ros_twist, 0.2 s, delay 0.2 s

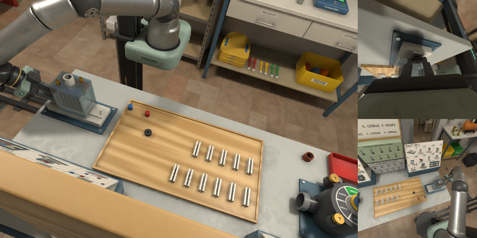R -227 -456 55, 60 32 -73, -47 88 0, 27. Base. Camera 296 -895 757, -7 59 -81, 95 28 13

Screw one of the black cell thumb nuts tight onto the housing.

twist: {linear: {x: 0.001, y: -0.002, z: 0.000}, angular: {x: 0.00, y: 0.00, z: -1.79}}
gripper: {position: 0.000}
cmd_vel: {linear: {x: 0.000, y: 0.000}, angular: {z: 0.00}}
